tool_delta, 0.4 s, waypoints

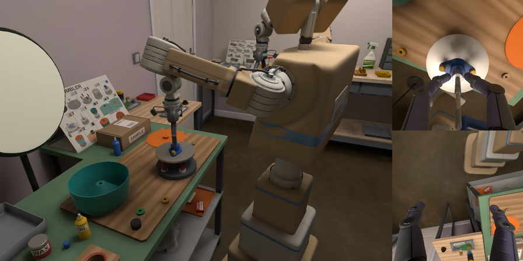R 323 339 1288, 0 100 0, -62 0 -79, 126, tips 0 -74 146, 0 74 147. L -96 488 901, 0 100 1, -7 0 100, 25, tips 0 21 146, 0 -21 147. Base. Camera 1495, -1 45 90, 100 1 0

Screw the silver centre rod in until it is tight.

R500500500 L500500500500500398501t500500500i500500500 B500500500
